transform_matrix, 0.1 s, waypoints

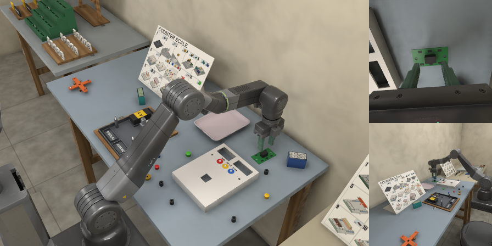R 737 -88 65, 0 0 -100, 100 -8 0, 44. Base. Camera -113 -708 1050, 45 61 -65, 80 -60 -1
matrix: 0.079 0.997 0.000 0.737 0.997 -0.079 0.000 -0.088 0.000 0.000 -1.000 0.065; gripper: 0.044
base: 0.000 0.000 0.000

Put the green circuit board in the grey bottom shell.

matrix: 0.079 0.997 -0.001 0.737 0.997 -0.079 0.000 -0.089 0.000 -0.001 -1.000 0.036
base: 0.000 -0.001 0.000
